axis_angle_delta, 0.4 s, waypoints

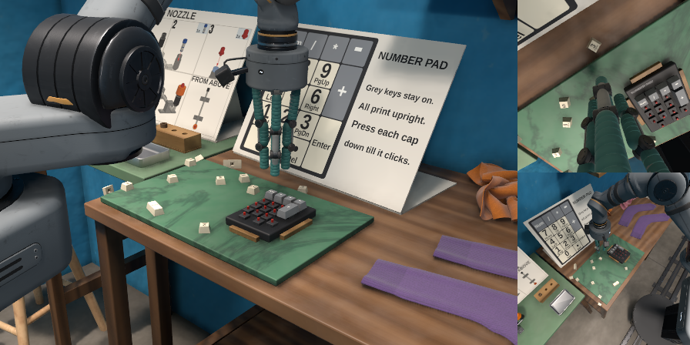R 592 -105 848, 0 0 -100, -9 -100 0, 27. Camera -237 -482 1197, 83 41 -37, 44 -90 1

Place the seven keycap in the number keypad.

position: -1.4 3.5 -0.7; rotation: 0.01 0.23 -0.97 1.9
